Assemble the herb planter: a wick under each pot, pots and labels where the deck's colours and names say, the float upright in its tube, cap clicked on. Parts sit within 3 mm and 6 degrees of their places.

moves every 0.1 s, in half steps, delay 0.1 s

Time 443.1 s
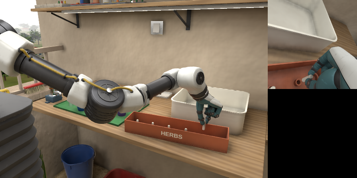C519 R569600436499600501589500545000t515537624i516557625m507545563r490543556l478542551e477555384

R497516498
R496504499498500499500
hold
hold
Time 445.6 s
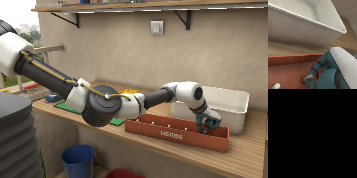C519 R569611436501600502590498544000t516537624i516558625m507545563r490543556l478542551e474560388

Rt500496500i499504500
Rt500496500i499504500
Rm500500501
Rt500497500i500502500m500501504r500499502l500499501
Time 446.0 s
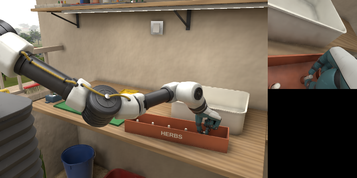C519 R569611436501600502590499544005t515534624i515562626m507545563r490543556l478542551e474560388

Rm500498507r500498506l501498505
Rm500498508r500498504l500498504
Rt500499501m500499504r500498507l501498506
Rm499501503r500499505
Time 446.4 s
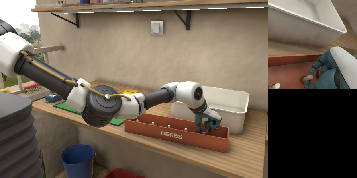C519 R569611436501600502590499544008t515531624i515564626m507544569r490541560l478540554e474560388

Rm499500502l501500504
Rm500500502r500500502l500500502
R496494499m500500502
R496482499m500500502r500500501
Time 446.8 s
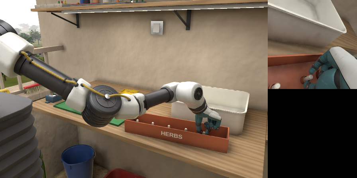C519 R569611436501600502590499544008t515530625i515564626m506544572r490540565l479539559e474560388

R498466499
R498452499
R496448499
R496456499
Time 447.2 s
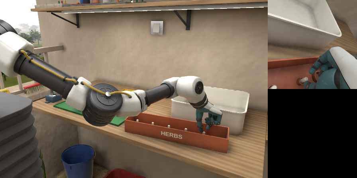C519 R569605436501600502590498544008t515530625i515564626m506544574r490540566l478539559e475558386

R496468499
R497482500
hold
hold
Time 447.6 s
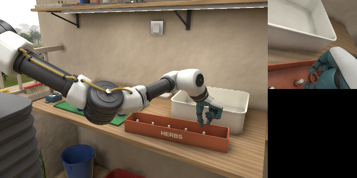C519 R569600436501600502590498544008t515530625i515564626m506544574r490540566l478539559e476556384

hold
Rt500498500i500502500m500500501
Rt500490501i500513502m500500509
R496496499t500475502i502526502m499513533
Rt500468500i505534499m497541547
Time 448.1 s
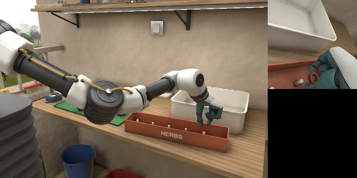C519 R569600436501600502590499544018t515525625i515571627m506543580r490540566l478539559e476556384

Rt500470497i506527497m498553539
Rt500480496i506517497m501549517
Rm502525502
Rt500495499m502512499
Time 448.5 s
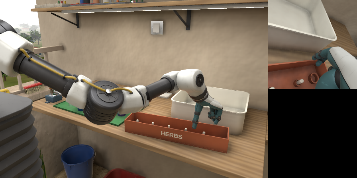C519 R569600436501600502590499544096t515491624i522604625m505599626r490540566l478539559e476556384

Rm501505500
hold
hold
hold
R494474501500496500500t500512501i500486501m500488500
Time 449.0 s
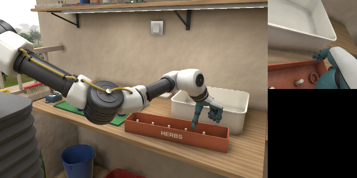C519 R569600436501600502590499544096t515488623i523606624m506606625r490540566l478539559e476556384

R488450506500490500500i500485501
R475428521498482499500t500514501i500487500m500489500
R458420539500474500500t500512500i500489500m500488500
R439432557500466500500t500513500i500488500m500488500
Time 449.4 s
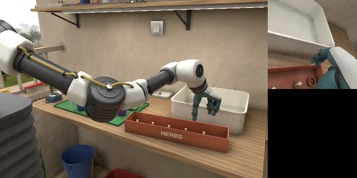C519 R566590439501600502585498552075t515502624i523590625m506594625r490540566l478539559e478552381

R427452571500460500500t500512500i500488500m500488500
R424474576500460500500t500511500i500490500m500488500
R425484574500460500500t500509500i500495500m500493500
R428492569500460500500t500502500i500497500m500495500
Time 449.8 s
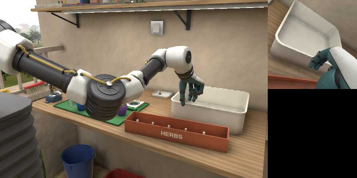C519 R552582453501600502569498573045t515516624i523575625m506578626r490540566l478539559e478550379

R432492567500458500500t500502500m500497500
R435494564500458500500i500497500
R436494562500460500500t501508499i500495499m500495499r500500498l501500499
R437494561500460500500t500503500i500498500m500498500r499500500l501500500
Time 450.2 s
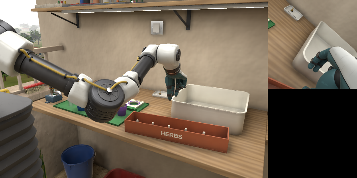C519 R539581466501600501545499589039t515519624i523573625m506574625r490540566l478539559e477555386

R439494562500460500500t500499500i500502500m501500500r500500501
R439494562499460502500t500497500m500502500r500500501l500500501
R438496559499460502500t500498500
R438494559500460500500
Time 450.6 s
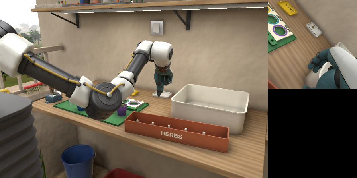C519 R527581479500600501518499598038t515520624i523573625m506573625r490540566l479539560e474561398

R437494561500458500500
R437494561500460500500
R436494562500460500500
R435494564500460500500
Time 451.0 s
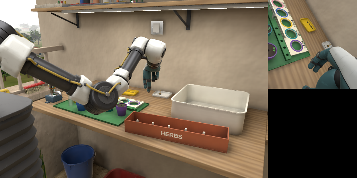C519 R515580491500600501489499599038t515520624i523574625m506574625r490540566l479539560e470563412

R432496567500458500500
R430506568498460499500
R430518568498460499500
R432542564500460500500
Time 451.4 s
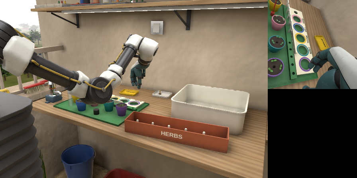C519 R501581505500600500461500592038t515520624i523574625m506574625r490540566l479539560e463563429

R440564556500462500500
R456580540500468500500
R474578523501476498500
R489562509501484498500
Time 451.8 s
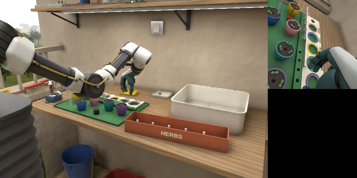C519 R491595515500600500440500580038t515520624i523574625m506574625r490540566l479539560e455562441

R494538501501490498500
R496516499
hold
hold
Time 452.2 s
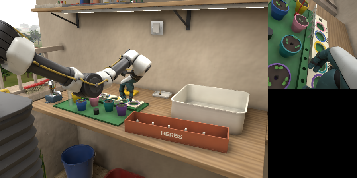C519 R490603516500600500435500576038t515520624i523574625m506574625r490540566l479539560e453562443

hold
R498496499
B500500501
B503499510
B507499526
B511498543
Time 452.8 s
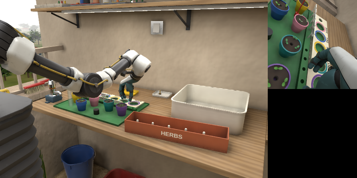C519 R489603517500600500434500575038t515520624i523574625m506574625r490540566l479539560e453562444

B515497556
B517497562
B516497561
B514498554
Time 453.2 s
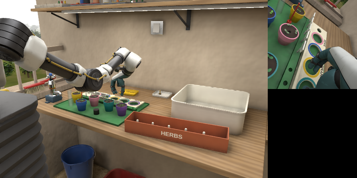C519 R475603541500600500423500564038t515520624i523574625m506574625r490540566l479539560e451562463

B511498541
R496494492500500500500 B506499522
hold
hold
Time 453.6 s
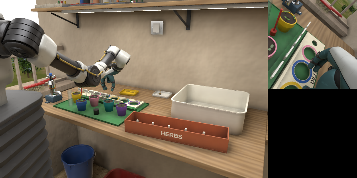C519 R461603558500600500416500554038t515520624i523574625m506574625r490540566l479539560e446562477

R498494496
hold
hold
hold
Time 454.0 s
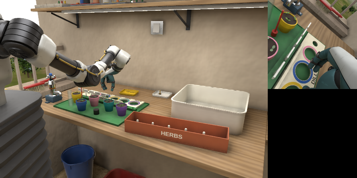C519 R461603557500600500416500554038t515520624i523574625m506574625r490540566l479539560e446562477

hold
hold
hold
R500510490
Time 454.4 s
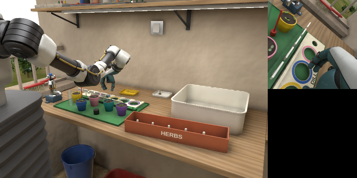C519 R461603558500600500416500554038t515520624i523574625m506574625r490540566l479539560e446562477

R503524485
R502530487
R500526493
R498514496
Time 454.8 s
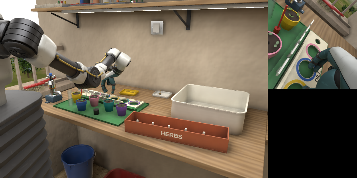C519 R462607556500600500416500554038t515520624i523574625m506574625r490540566l479539560e447564476

hold
hold
R497510498
R497524498
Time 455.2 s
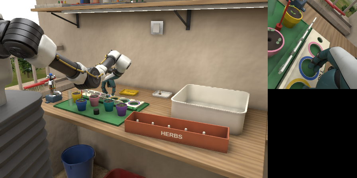C519 R462610556500600500416500554038t515520624i523574625m506574625r490540566l479539560e447564475

R497528498
R498522499t500505500i500495500m500496500
R498512499
R498504499t500505500i500495500m500496500
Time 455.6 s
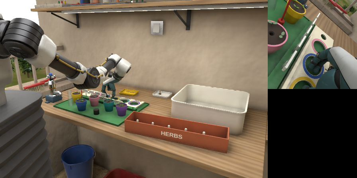C519 R462616555500600500416500554034t515522624i523571625m506572625r490540566l479539560e446564476

Rt500504500i500495500m500496500
Rt500503500i500495500m500496500
Rt500503500i500495500m500496500
Rt500504500i500495500m500496500
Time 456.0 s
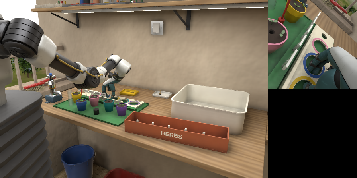C519 R462616556500600500416500554023t515527624i523565625m506567625r490540566l479539560e446564476

Rt500504500i500495500m500496500
Rt500504500i500497500m500496500
Rt500504500i500501500m500496500
Rt500499500m500495500
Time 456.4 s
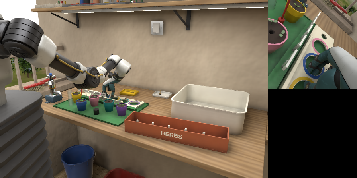C519 R462616556500600500416500554016t515530625i523562626m506562625r490540566l479539560e446564476

Rt500503499i500497499m500499499
Rt500510497i500493498m500496498r500500498l500500498
R497498498t501517495i499490498m500494497r500500497l501500497
Rt501518494i499491497m500493497r500500497
Ri498491497r500500497l501501497
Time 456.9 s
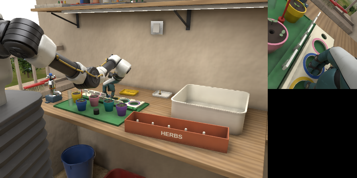C519 R462616556500600500416500554014t515532624i524560626m506561625r490540564l479539558e446564476

Rr500500497
R498498496t502517495r500500497l500500498
Rr500500497l500500498
hold
Rm499493497r500501497l500501498
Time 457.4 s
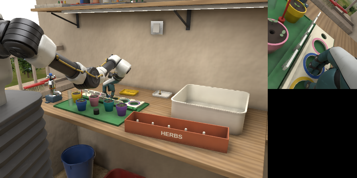C519 R462616555500600500416500554013t515532624i523560625m506561625r490540560l479540554e446564476

hold
R497492498
R497480498r500501499l500501499
R498470499
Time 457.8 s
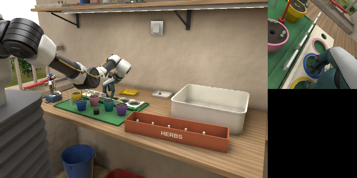C519 R462616555500600500416500554013t515532624i523560625m506561625r490541557l478541552e446564476

R498462499
R497452498500506500500r499501499l500501499
R498440496500514500500
R499430492500522500500
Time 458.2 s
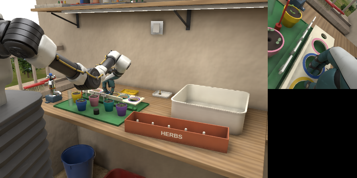C519 R462608555500600500418500557013t515532624i523560625m506560625r490542556l478542551e447565475

R502422487500530500500
R505422479500534500500
R509430474500534500500
R509444470500532500500
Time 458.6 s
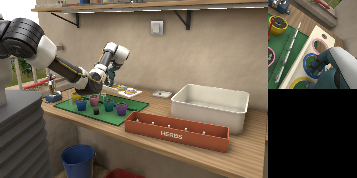C519 R463594552500600500431500572013t515532624i523560625m506560625r490542556l478542551e449569469

R512456467500532500500
R512466462499530502500
R515472459499530502500
R515478454500532500500
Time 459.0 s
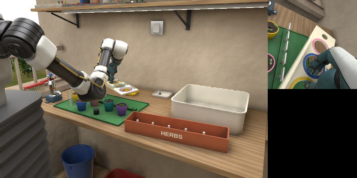C519 R466586546500600500448500586013t515532624i523560625m506560625r490542556l478542551e454573461

R519484450500536500500
R520488448500536500500
R524490449500536500500
R528492454500536500500
